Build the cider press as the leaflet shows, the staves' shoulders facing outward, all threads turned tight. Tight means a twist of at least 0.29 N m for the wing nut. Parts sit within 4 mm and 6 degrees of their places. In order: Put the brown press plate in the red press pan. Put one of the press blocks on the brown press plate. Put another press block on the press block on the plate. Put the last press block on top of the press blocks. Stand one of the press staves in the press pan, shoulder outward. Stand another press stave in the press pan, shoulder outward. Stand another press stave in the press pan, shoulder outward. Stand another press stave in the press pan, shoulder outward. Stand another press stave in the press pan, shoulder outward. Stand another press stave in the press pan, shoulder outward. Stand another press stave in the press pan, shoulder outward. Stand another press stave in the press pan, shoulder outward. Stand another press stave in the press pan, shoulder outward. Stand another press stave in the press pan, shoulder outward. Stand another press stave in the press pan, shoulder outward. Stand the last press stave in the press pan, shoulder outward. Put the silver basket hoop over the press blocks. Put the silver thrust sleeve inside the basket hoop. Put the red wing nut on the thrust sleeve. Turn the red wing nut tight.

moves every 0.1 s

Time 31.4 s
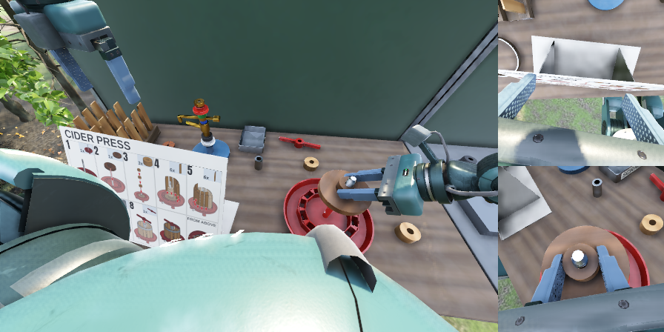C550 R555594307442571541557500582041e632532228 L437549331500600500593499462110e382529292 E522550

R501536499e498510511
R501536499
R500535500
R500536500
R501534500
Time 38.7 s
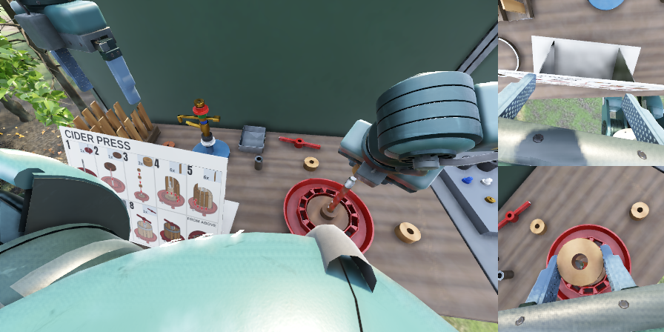C550 R558575303540583539570500428049e608516266 L437549331500600499593500462110e382529293 E522550

R463503479499506501500e460474521
R477505487499504500500
R489504493
hold
R499500500
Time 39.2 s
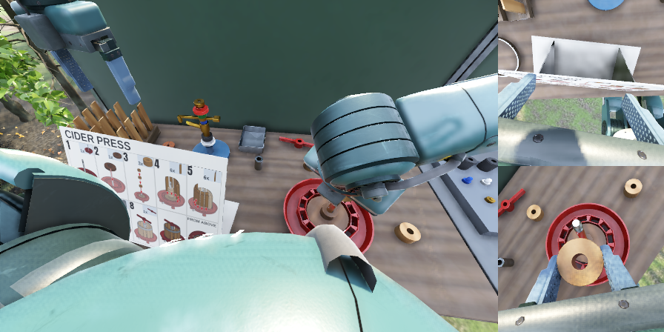C550 R547577297542583536565500424049e596509273 L437549331500600500593499462110e382529293 E522550

hold
hold
hold
R507501506
R514502512
R522503518
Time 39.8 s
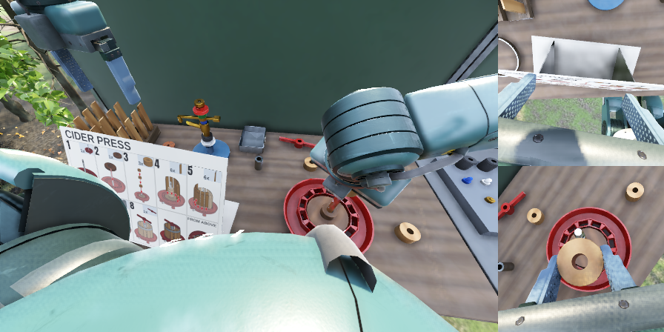C550 R551577300542583536565500424049e598510272 L437549331500600500593499462110e382529292 E522550

R526504522
R520508517
R512511510
R504513504
R501514501
